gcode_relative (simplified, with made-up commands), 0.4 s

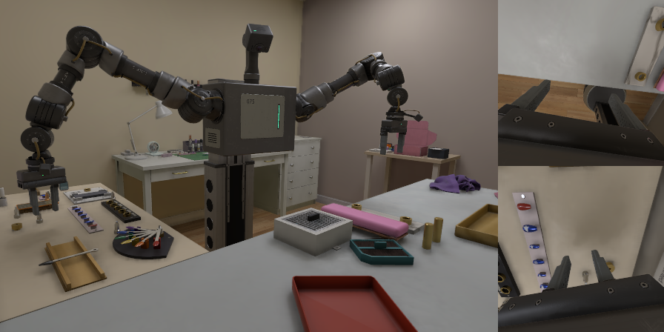R 40 -736 65, 0 0 -100, 30 -95 0, 40. L 433 418 212, 0 0 -100, 0 -100 0, 110. Base. Camera 1108 -757 365, -80 57 -18, 58 82 2

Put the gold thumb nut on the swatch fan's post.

T1 G91 G1 X-34.6 Y-54.0 Z4.0 A-0.1 B0.1 C-0.8 S40.0
